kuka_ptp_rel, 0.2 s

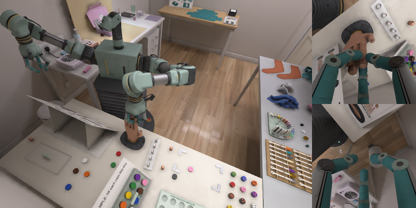R joints 158 59 -119 109 -103 140 -104, 323 -339 321, -1 0 -100, 15 -99 0, 27, tips 0 -22 147, 19 10 146, -19 11 146. L joints 119 41 -97 94 -111 123 84, 492 231 226, 2 -1 -100, 28 96 0, 11, tips 0 12 144, 14 -4 145, -11 -9 145. Torso joints 216. Base. Camera 932 369 844, -68 -7 -73, -16 98 6

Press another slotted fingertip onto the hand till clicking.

R: GRIP(27.5)
L: PTP_REL {A1 0.00, A2 0.10, A3 0.08, A4 0.42, A5 0.21, A6 -0.65, A7 -2.26}
L: GRIP(16.9)
L: SET_index({index_x -0.5, index_y -1.1, index_z 0.6})
